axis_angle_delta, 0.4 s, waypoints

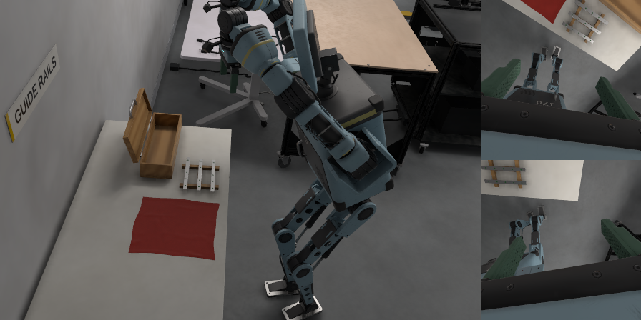R 334 -408 496, 0 0 -100, 0 -100 0, 110. L 428 -56 532, 0 0 -100, 0 -100 0, 110. Base. Camera 845 1267 1331, -27 -72 -63, -96 28 8

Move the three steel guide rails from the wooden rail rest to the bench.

right position: 0.0 0.1 0.1; rotation: -0.97 0.24 -0.02 0.1
left position: 0.0 0.1 0.0; rotation: -1.00 0.09 -0.04 0.1
base: 4.5 5.6 -5.7
